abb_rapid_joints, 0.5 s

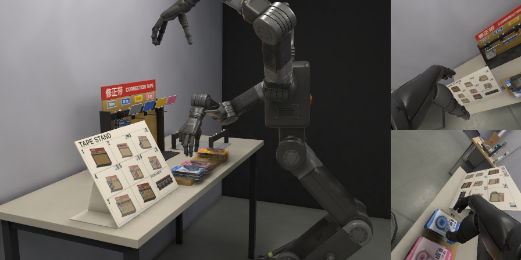R joints 59 7 -69 101 56 -73 -2, 367 146 126, 6 -1 -100, 13 99 0, 59, tips 15 10 125, 23 84 125, 6 84 125, -10 40 66, -21 39 59. L joints 7 127 32 94 121 -83 22, 370 365 567, 0 0 -100, -100 0 0, 96, tips 15 12 123, 21 -106 124, 4 -106 125, -13 -107 122, -28 -104 102. Torso joints 290. Base. Camera -78 1749 542, 26 -95 -19, -97 -26 -1
T_ROB_R: MoveAbsJ [58.6,6.7,-68.6,100.6,55.8,-72.7,-2.0], vmax, fine, tool0;
T_ROB_R: g_MoveTo 58.9;
T_ROB_R: Set_thumb [15.0,9.7,124.6];
T_ROB_R: Set_index [23.4,83.6,125.5];
T_ROB_R: Set_middle [6.3,83.7,125.1];
T_ROB_R: Set_ring [-10.0,39.9,65.8];
T_ROB_R: Set_little [-20.9,39.3,59.4];
T_ROB_L: MoveAbsJ [7.4,127.3,32.3,93.9,120.8,-83.0,22.5], vmax, fine, tool0;
T_ROB_L: g_MoveTo 96.0;
T_ROB_L: Set_thumb [15.0,12.0,123.1];
T_ROB_L: Set_index [21.1,-105.6,124.2];
T_ROB_L: Set_middle [4.0,-106.2,125.3];
T_ROB_L: Set_ring [-12.6,-106.9,121.5];
T_ROB_L: Set_little [-28.2,-104.4,102.2];
Set_torso [290.0];
Set_base [0.0,0.0,0.0];

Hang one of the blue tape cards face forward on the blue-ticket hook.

T_ROB_R: MoveAbsJ [57.5,6.5,-68.4,99.5,58.2,-72.4,-2.8], vmax, fine, tool0;
T_ROB_R: g_MoveTo 59.2;
T_ROB_R: Set_thumb [15.1,9.6,124.6];
T_ROB_R: Set_index [23.8,83.0,125.5];
T_ROB_R: Set_middle [6.3,84.6,125.5];
T_ROB_R: Set_ring [-9.3,39.9,65.9];
T_ROB_R: Set_little [-20.7,39.3,59.4];
Set_base [0.1,0.0,0.0];
